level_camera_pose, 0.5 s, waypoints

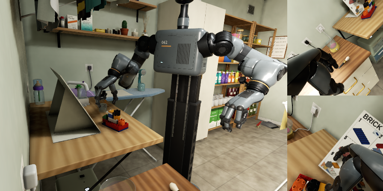R -166 225 755, 6 100 -6, -75 1 -66, 43, tips 17 6 119, 27 87 121, 6 44 75, -13 40 66. L 329 225 552, 0 100 0, 93 0 38, 41, tips 17 -18 123, 26 -76 124, 6 -75 124, -13 -40 67. Base. Camera 347, 1 23 97, 100 -5 0
R458556439506600494425501434043t500500500i500500500m500500500r500500500 L582556388500600500593500538041t500500500i500500500m500500500r500500500 B500500500

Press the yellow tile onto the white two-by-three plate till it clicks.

R473543440516598485425502434043r500501499
